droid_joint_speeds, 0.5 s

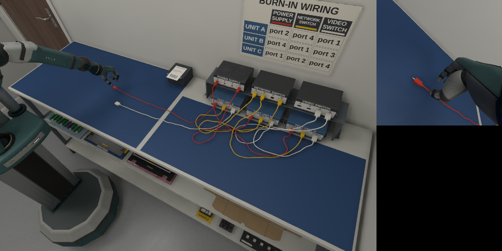R joints -78 37 97 9 -6, 178 617 934, 7 -1 -100, 12 99 0, 14, tips 15 26 124, 15 67 126, 7 43 74. Torso joints 632. Base. Camera 1183 -12 1819, -39 49 -78, 85 52 -10

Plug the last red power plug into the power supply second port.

[-0.08, 0.17, -0.03, -0.14, -0.01, 0.85, 0.000, 0.000, 0.000, 0.000, 0.000, 0.000, 0.000, 0.000, 0.000, 0.000, 0.000, 0.000, 0.000]
